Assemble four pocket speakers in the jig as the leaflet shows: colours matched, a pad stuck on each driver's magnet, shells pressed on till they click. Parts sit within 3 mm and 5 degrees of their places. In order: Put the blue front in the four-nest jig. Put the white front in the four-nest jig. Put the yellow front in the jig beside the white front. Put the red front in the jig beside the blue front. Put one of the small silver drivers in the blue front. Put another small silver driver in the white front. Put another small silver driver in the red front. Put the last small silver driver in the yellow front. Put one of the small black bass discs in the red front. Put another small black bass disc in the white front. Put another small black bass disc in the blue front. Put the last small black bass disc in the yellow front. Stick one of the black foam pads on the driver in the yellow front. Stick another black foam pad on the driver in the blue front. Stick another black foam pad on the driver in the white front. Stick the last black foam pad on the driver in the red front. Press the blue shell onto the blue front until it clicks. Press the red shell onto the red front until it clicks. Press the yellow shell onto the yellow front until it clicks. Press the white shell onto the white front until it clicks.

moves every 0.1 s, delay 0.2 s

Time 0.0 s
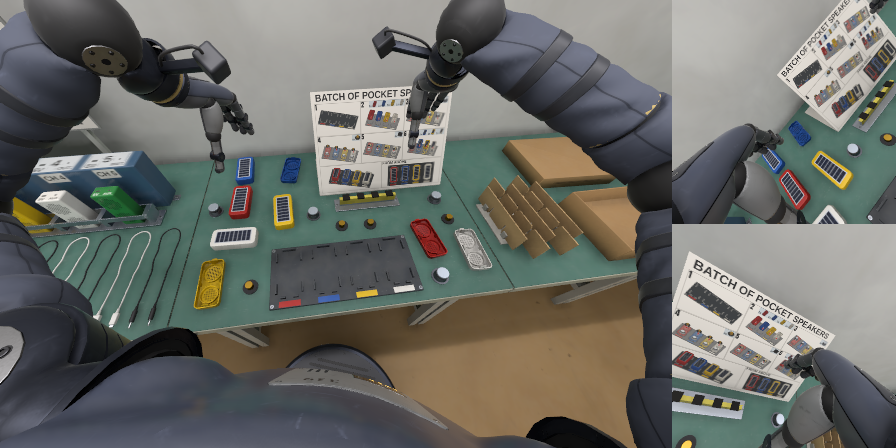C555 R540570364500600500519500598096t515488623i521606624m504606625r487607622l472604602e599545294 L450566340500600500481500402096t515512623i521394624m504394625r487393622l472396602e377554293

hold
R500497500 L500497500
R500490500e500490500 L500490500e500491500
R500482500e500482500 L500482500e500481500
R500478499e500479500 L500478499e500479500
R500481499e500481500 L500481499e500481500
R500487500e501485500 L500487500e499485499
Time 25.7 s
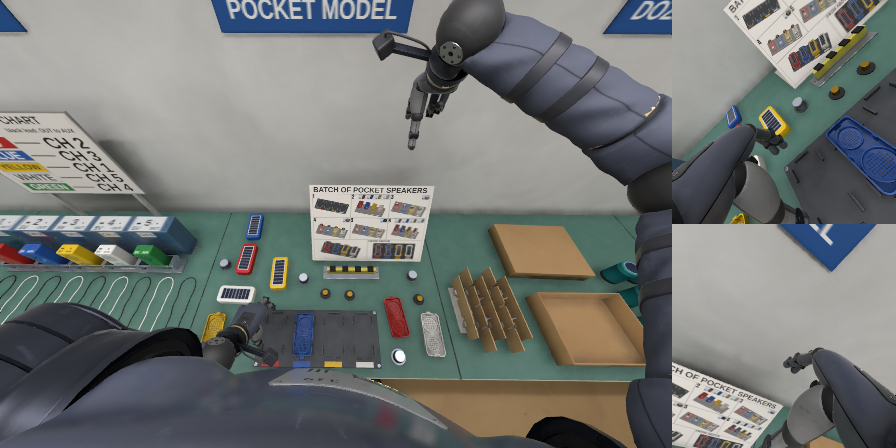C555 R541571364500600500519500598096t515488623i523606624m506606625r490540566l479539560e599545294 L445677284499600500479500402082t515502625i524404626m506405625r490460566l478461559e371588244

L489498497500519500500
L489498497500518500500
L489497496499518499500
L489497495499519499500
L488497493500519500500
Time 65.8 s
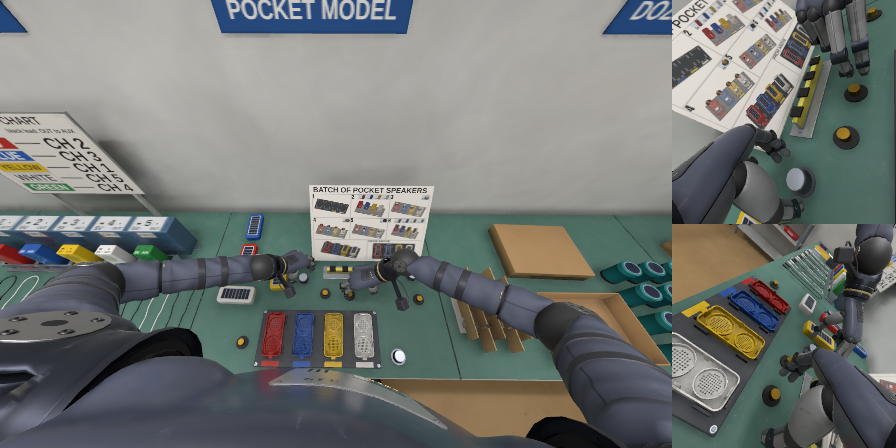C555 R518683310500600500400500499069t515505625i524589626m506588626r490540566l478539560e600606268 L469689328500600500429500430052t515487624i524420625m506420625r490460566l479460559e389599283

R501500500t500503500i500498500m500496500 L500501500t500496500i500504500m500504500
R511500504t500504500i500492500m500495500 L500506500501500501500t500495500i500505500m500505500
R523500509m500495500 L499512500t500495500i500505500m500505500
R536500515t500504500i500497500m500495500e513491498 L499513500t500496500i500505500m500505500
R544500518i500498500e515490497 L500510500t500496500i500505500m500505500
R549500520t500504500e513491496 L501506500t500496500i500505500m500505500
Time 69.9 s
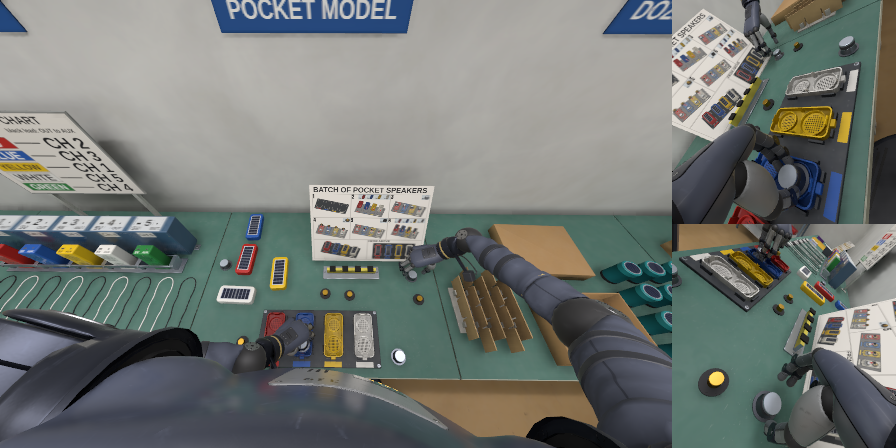C555 R569689331500600500400500500052t515513624i524580626m506580625r490540566l478539560e605602268 L473691274500600500429500429024t515474624i523435626m506436625r490457556l478458551e383606255

Le501500504
hold
hold
hold
R501507500t500505500i500495500m500496500 Lt501484496i499508497m500507497
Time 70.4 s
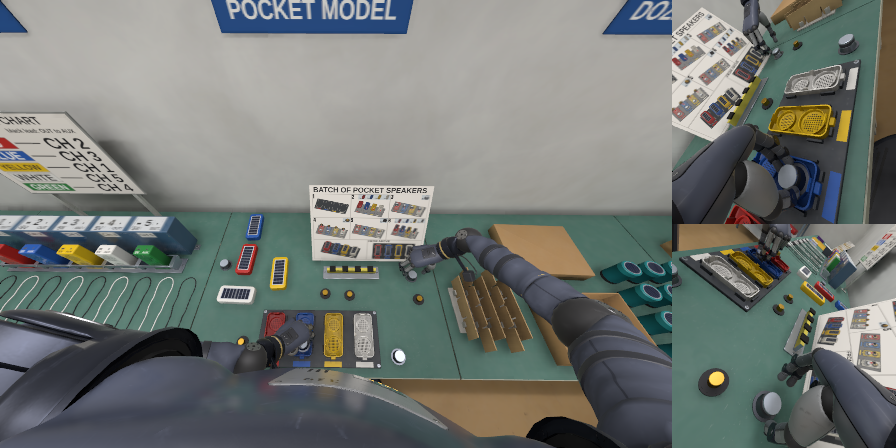C555 R569689331500600500400500500052t515513624i524580626m506580625r490540566l478539560e604602268 L473692274501600500429500429024t514474624i523435626m506435625r490457556l478458551e384606256

R501513500499500500500t500506500m500495500 L500499499500498500500t500495499i500503499m500502499
R501513500i500495500m500495500 Lt500501500i500499500m500499500
R500510501t500504500i500494500m500495500 L500499500500498500500t500502500i500498500m500498500
R500506500t500504500i500494500m500495500 L500499501500497500500t500503500i500497500m500497500
Ri500494500m500495500 L500497500t500504500i500496500m500496500
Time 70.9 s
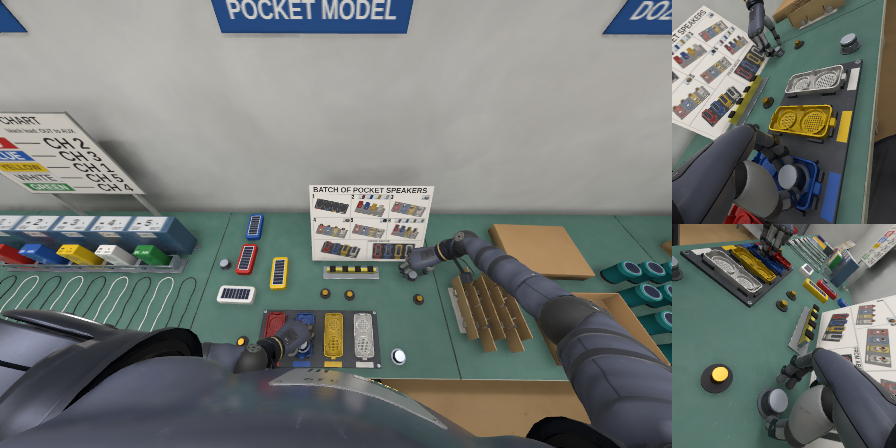C555 R569694331500600499400500500040t515519624i524574626m506575625r490540566l478539560e600604270 L473692274500600500431500428028t514477624i524433626m506434625r490457556l478458551e384607255

Rt500504500i500494500m500495500 L498488501500498500500t500511500i500487500m500487500r500502504l500501502
Rt500504500i500494500m500495500 L494480505500498500500t501509500m500488500r500501504l501502505
Rt500504500i500493500m501495500 L482480515500495500500t501506500r500502507l500501504
Rt500504500i500499499m501495500 L469486526500491500500r500500504
Rt500501500i499497499m500499500 L462493532500489500500r500499503l500500502
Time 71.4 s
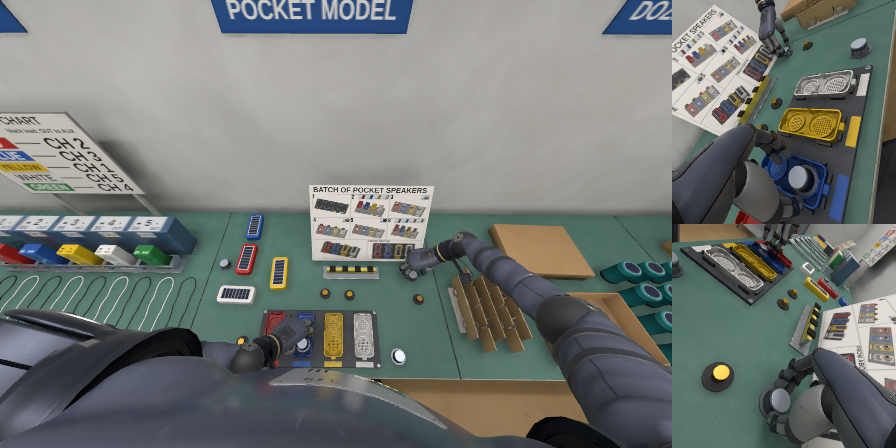C555 R569695331500600499400500500028t515524624i524566626m506567626r490540566l478539560e600604270 L470685277500600500435500424051t515487624i524420626m506420625r490459560l478460555e380602256

Rt500509498i499494498m499497498r500500498l501500499 L460497534500488500500r500500502
Rt501516496i499490498m499494497r500500497l501500497 L460499534500488500500r500500502
R501498500t501515496i499492498 L460500534500488501500l500500502e489477509
R500490500t501515496i499491498m500493498r500500497l501500497 L460500534500488501500r500500501
R499481499r500500497l501500497e517490495 L459500534500488500500r500501501
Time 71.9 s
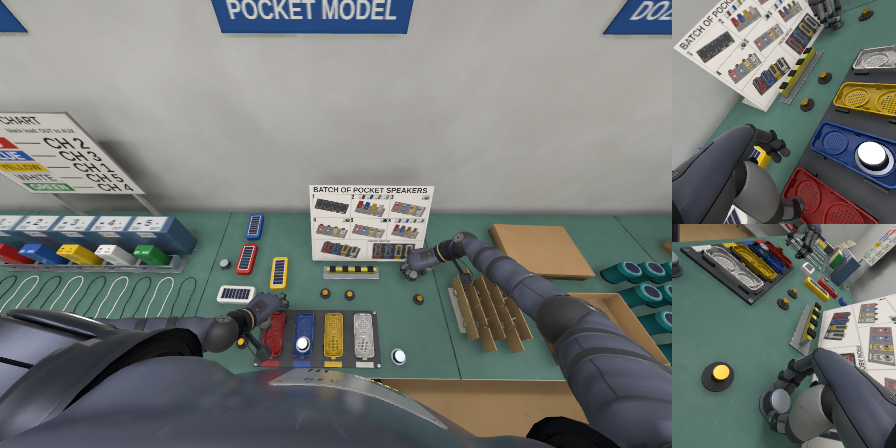C555 R569695331500600499400500500025t515525624i524564626m506566625r490540564l479539558e600604270 L450683293500600500452500413052t515487624i524420626m506420625r490459564l478460557e373591258

R494471493t502515496r500500497e526485489 L459500534500489500500l501501501
R486467483i498491497r500500497l500500498e529484482 L460500534500489500500r500501501
R477475472r500500497l500500498e525488477 L460499534501488500500
R470487464t502517496i498490497m500492497l500500498e518494478 L460499533501488500500
R466495460500500501500t502518495r500501498l500501498e513498480 L459499534500488501500
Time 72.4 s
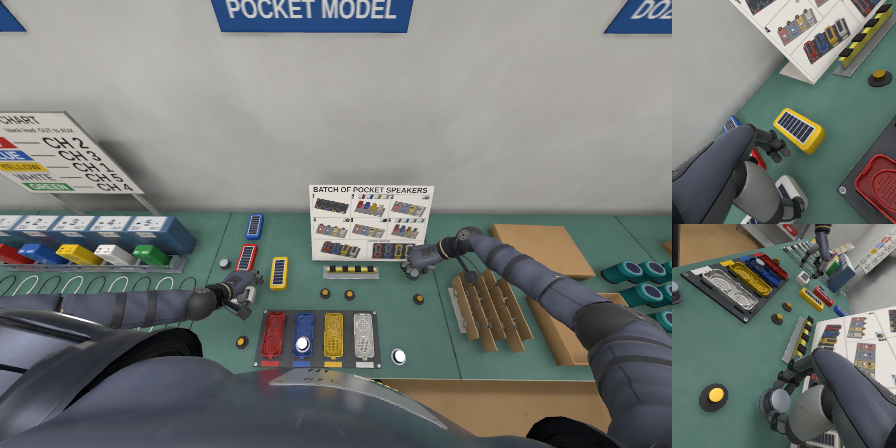C555 R564681324501600500400501501025t515525624i524564626m506566625r490540559l479539554e612597263 L426683314501600500474500403052t515487624i524420626m506420625r490460566l479461559e368579262

R465498461m500492497e510500483 L459500534500488501500
R465500460t502519495i498490497r500501499l500501499e507501486 L459500535500488500500
R466500460i498489497m500491497r499501499l500501499 L460500534500488500500
R466500460t502519495 L461503533500489501500
R466500460 L465507529500490500500
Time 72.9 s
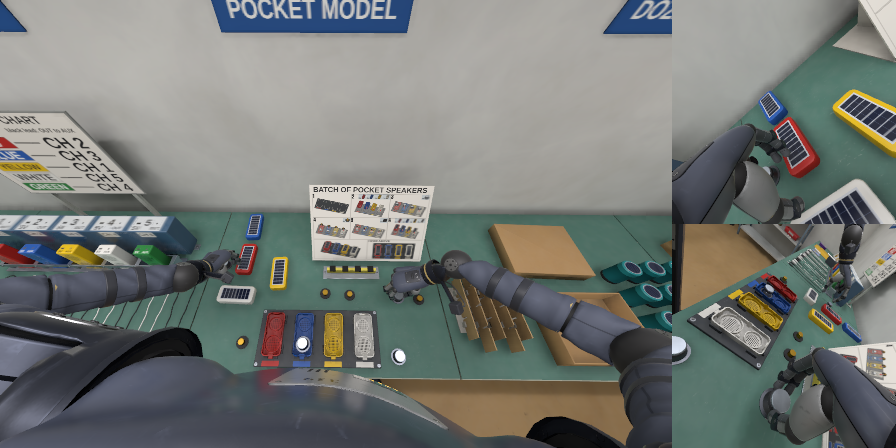C555 R545680303500600500400500501025t515525624i524564626m506565625r490541557l479541552e617597254 L404683332500600500496500400052t515487624i524420626m506420625r490460566l479461559e368576265

R466500460t503520494m499491496r500501499l500501499 L475512521501492500500
R466500461 L485515513
R467503462r500502499 L494511505500498501500
R470507465 L499504501500499501500
R478512474
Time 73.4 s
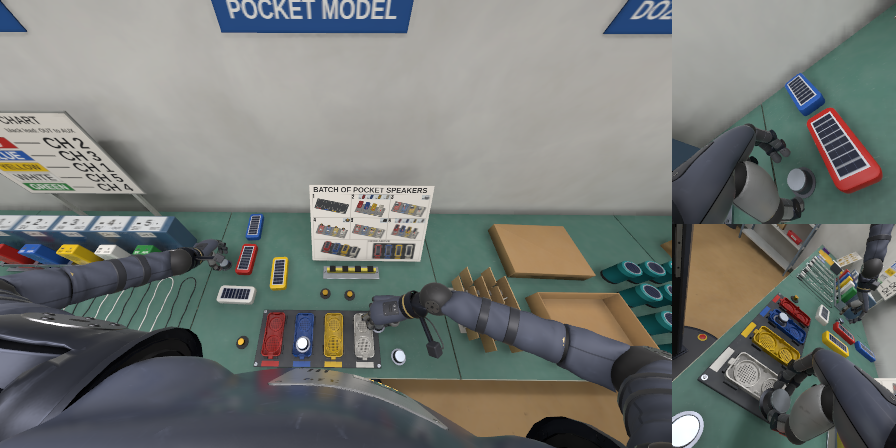C555 R529680283500600500400500501024t516525624i525564626m505565625r490542556l478542551e616601249 L392689342500600500508500400052t515487624i524420626m506420625r490460566l479461559e371581268

R488515485
R495511494 L500500500
hold
hold
hold
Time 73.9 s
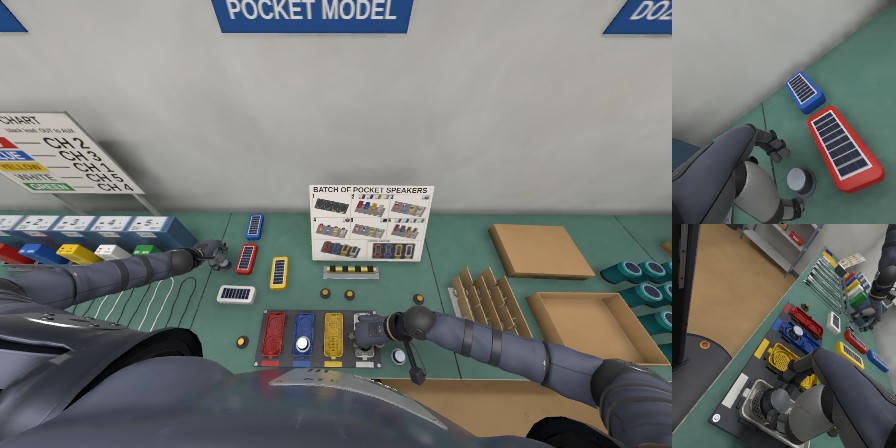C555 R520686274500600500400500501024t516525624i525564626m505565625r490543556l478542550e611608246 L392689342500600500508500400052t515487624i524420626m506420625r490460566l479461559e371582268

R500505498
R500510497
R500511497
R500508499
R500506500
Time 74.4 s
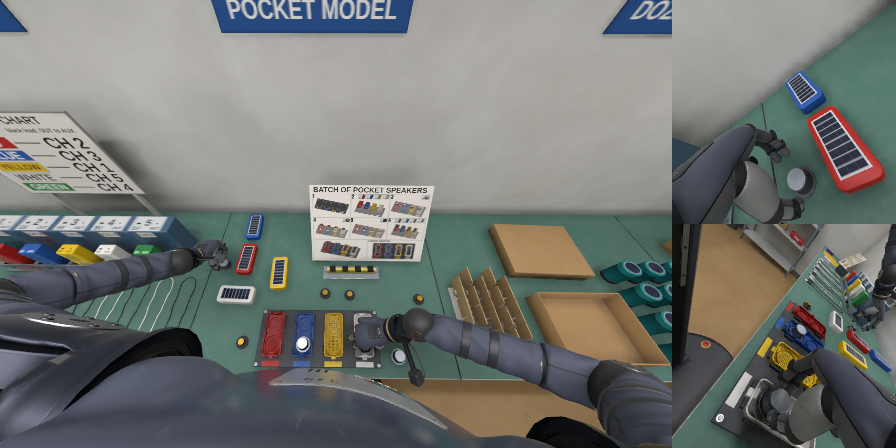C555 R520689273500600500400500501024t516525624i525564626m505565625r490543556l478542550e611609245 L392689342500600500508500400052t515487624i524420626m506420625r490460566l479461559e371582268

R500505500
R501505500t501520495i498488496
R501504500
hold
hold
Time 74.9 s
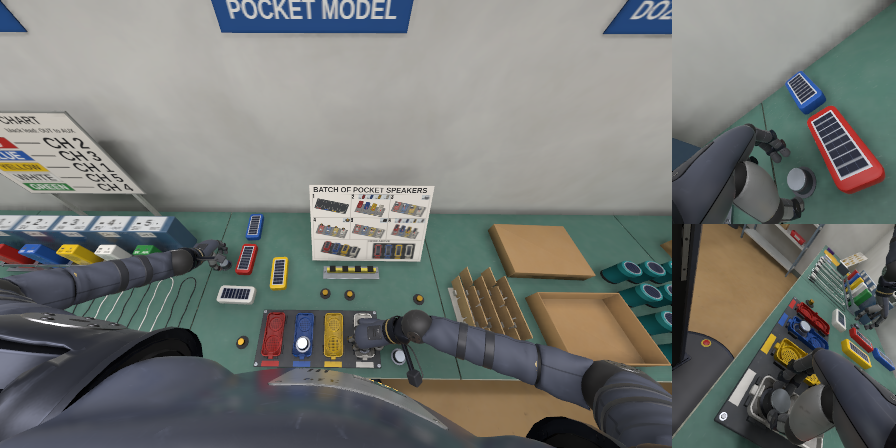C555 R521692273500600500400500501024t515525624i525564626m505565625r490543556l478542550e610610245 L392689342500600500508500400052t515487624i524420626m506420625r490460566l479461559e371582268

hold
R500500500500501500500t501511498i499495499m500496499 L501506500t500495500i500505500m500505500
R500499500500502500500t501500500i500499500m500499500 L501512500
R500499500500502500500t500499500i500502500m500501500 L501513500t500495500i500505500m500505500
R500500500500502500500t500498500i500503500m500503500 L500510500t500496500i500506500m500505500
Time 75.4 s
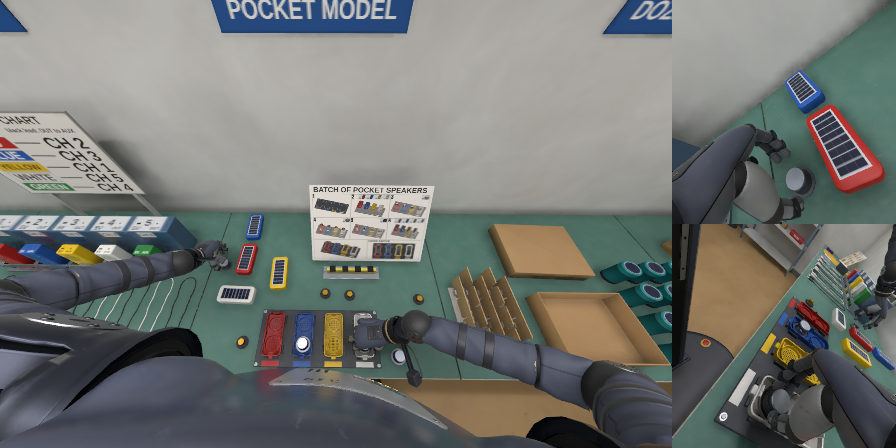C555 R521692273500600500400500502026t515524625i525564626m505566625r490543556l478542550e610610245 L392692342500600500508500400045t515484624i524423626m506423625r490460566l479461559e372584268

R500499499500503500500t500497500i500504500m500504500 L501506499t500496500i500506500m500505500
R501497499t500493500i500510500m500508500r500499502l500499501 Lt500496500i500506500m500505500
R503487499501502500500t500489500i499514500m500512500r500496504l501498505 L500500500t500496500i500506500m500505500
R508479499500503500500t500493500m501510500r500499505l500499504 Lt500496500i500506500m500505500
R524480494500506500500r500499503l500500504 Lt500496500i500506500m500505500
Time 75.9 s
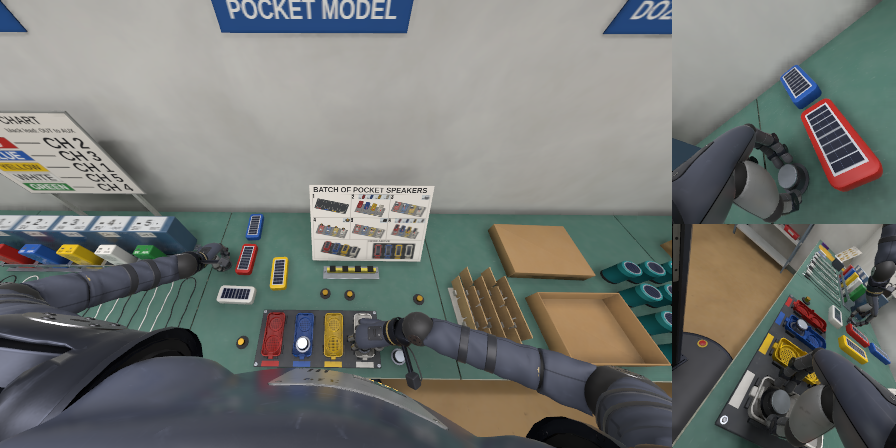C555 R521690273500600500400500506043t515517625i525575626m505575626r490542558l478541552e611610243 L392695342500600500508500400032t515478624i524432626m506431625r490460566l479461559e374587268

R542487489500509500500r500501504l500499504 Lt500495500i500501500m500505500
R550496486500511500500 Lt499500500m500505500
R549504486500511500500r500501503l501499503 Lt500495499i499505499m500502499
R536512490500508500500r500500502 Lt501487497i499509498m500505497r500499498l500500498
R521517495500505500500 L500499500t501483496i499509498m500506497r500500497l501500497
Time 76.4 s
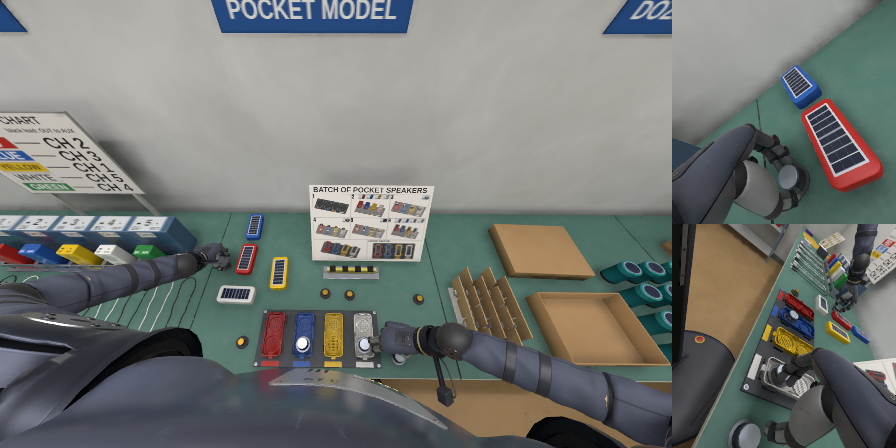C555 R539684268500600500402500520052t515513625i524580626m506580626r490541563l478539558e622599233 L392694342500600500508500400027t515477625i524434626m506435626r490460566l479461559e373587268

R508512498r500499501 L500491501r500500497
R502504499r500499501 L501480499t501483496i499509498m500507498r500500497l501499497
L506470492500503500500i499509497r500500497
L514467482500507500500i498510497m500508497r500500497l500500498
L524475471500511500500t502482496r500500497l500500498
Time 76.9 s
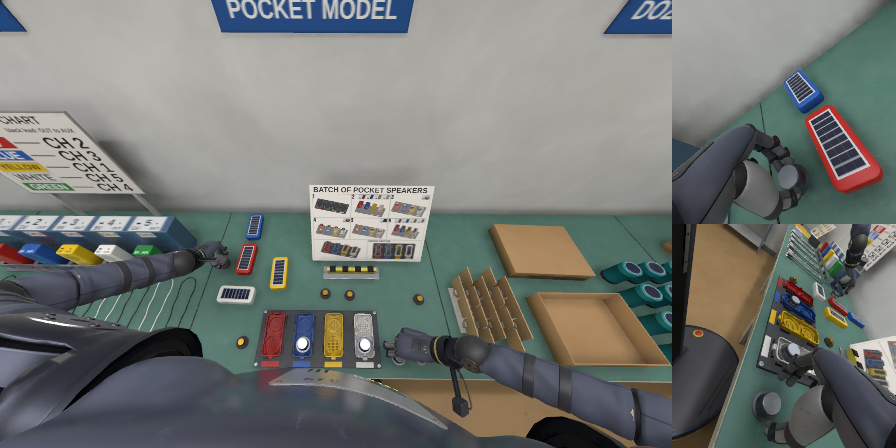C555 R547689266500600500404500527052t515513625i524580626m506580626r490540565l479539559e626594228 L394687341500600500507500400025t515476624i524436626m506436626r490460562l479460555e370580267

L531488463500513500500t502480495i498510497l500500498
L534496459499515499500t502478493i498511496m500509496r500499497l500499498
R500500501 L534499459499515499500l500499498e497491496
L533500459500515500500t502478494
L534500459500515500500t502479494r500499499l500499499
